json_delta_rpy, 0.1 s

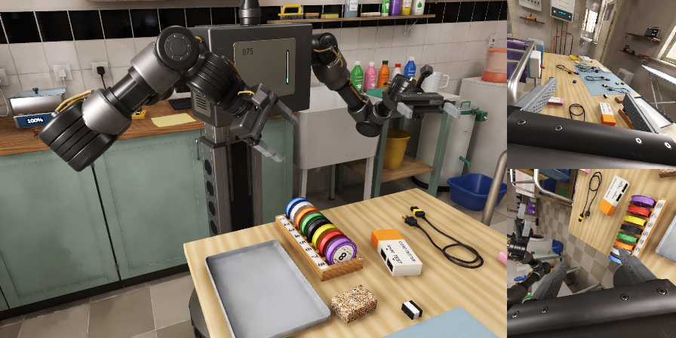R 424 -153 269, 19 71 -67, 34 -69 -63, 88. L 504 265 271, 81 -58 -7, -58 -81 2, 110. Base. Camera 984 -585 509, -78 48 -40, 54 84 -3

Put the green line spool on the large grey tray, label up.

{"right": {"position": {"x": 4.1, "y": 7.3, "z": -7.3}, "rotation": {"roll": -2.3, "pitch": 3.1, "yaw": -1.0}}}
